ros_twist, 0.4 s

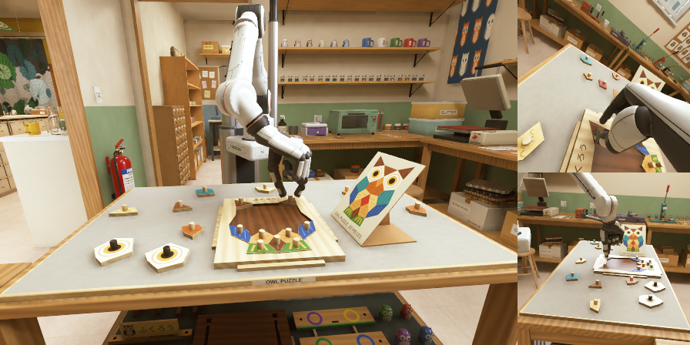R 582 -183 880, 1 3 -100, 58 81 3, 8, tips 21 46 177, 22 88 178, 10 63 93, -14 59 83, -31 58 75. Base. Camera 1107 -564 1119, -85 45 -27, 48 88 -1

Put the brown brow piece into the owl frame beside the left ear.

twist: {linear: {x: -0.058, y: -0.126, z: 0.052}, angular: {x: -0.02, y: -0.01, z: -0.28}}
gripper: {position: 0.026}
thumb: {thumb_x: 0.001, thumb_y: -0.019, thumb_z: 0.000}
index: {index_x: 0.000, index_y: 0.017, index_z: 0.000}
middle: {middle_x: -0.003, middle_y: 0.001, middle_z: 0.012}
ring: {ring_x: 0.000, ring_y: -0.001, ring_z: 0.012}
little: {little_x: -0.001, little_y: 0.000, little_z: 0.012}
cmd_vel: {linear: {x: 0.000, y: 0.000}, angular: {z: 0.000}}
